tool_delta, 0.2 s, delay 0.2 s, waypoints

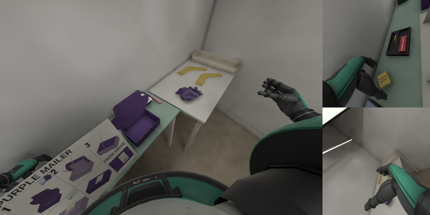R 429 282 351, -70 -1 72, 72 2 70, 96, tips 15 -12 123, 21 106 124, 4 106 125, -13 107 122, -28 104 102. L -614 642 114, 0 100 2, 6 2 -100, 91, tips 15 6 125, 24 -99 126, 6 -100 125, -10 -40 66, -22 -39 59. Base. Camera 707, 0 76 65, 100 0 0

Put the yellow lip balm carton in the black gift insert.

R500500500500500500500 L504502526500500500487t500494500i500508500m500509500r500500499l500500499 B500500500
